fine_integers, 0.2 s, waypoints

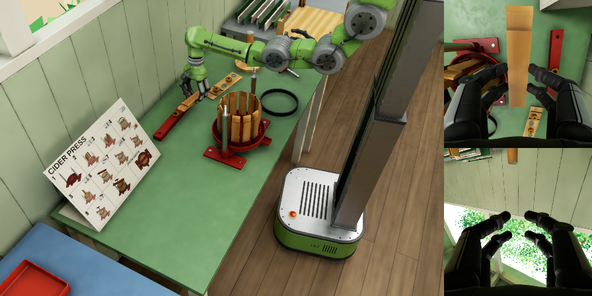R 317 -229 330, 77 -64 -1, 64 77 -1, 20, tips 18 -18 147, 18 18 147, -18 18 147, -18 -18 147. L 636 164 235, 3 14 -99, 96 -29 -1, 27, tips 18 21 146, 18 -22 146, -18 -22 146, -18 22 146. Base. Camera 224 1303 1228, 17 -66 -73, -97 -26 0
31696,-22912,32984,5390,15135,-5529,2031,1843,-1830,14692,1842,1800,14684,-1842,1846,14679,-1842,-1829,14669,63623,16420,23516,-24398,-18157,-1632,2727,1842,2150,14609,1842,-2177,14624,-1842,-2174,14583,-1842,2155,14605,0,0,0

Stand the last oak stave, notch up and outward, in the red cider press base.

31575,-22927,33037,5383,15121,-5522,2052,1843,-1827,14696,1842,1835,14694,-1842,1814,14692,-1842,-1898,14666,57839,17590,25447,-23982,-14827,-3903,1270,1842,1384,14377,1842,-936,14238,-1842,-1001,14245,-1842,955,14258,0,0,3
